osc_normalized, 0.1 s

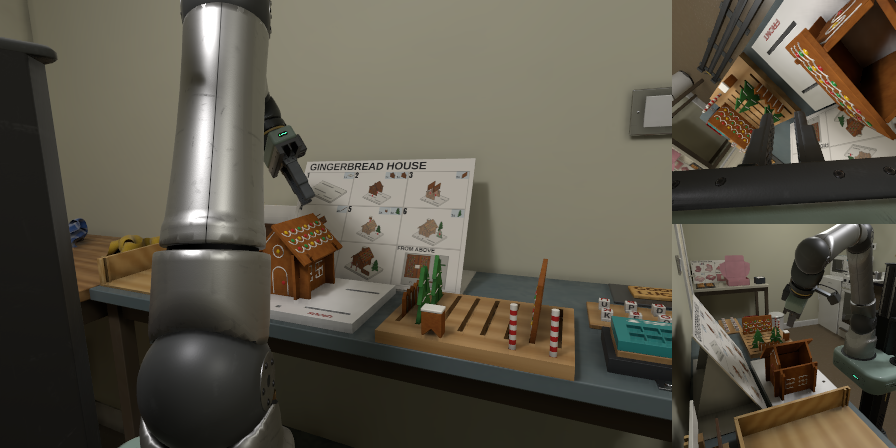R 466 158 212, -3 -54 -84, 63 64 -43, 20. Base. Camera -213 -270 299, 87 47 -18, 47 -88 -4

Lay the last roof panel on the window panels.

[-0.009, -0.067, 0.007, 0.036, -0.035, -0.102, 0.64, 0.000, 0.000, 0.000]
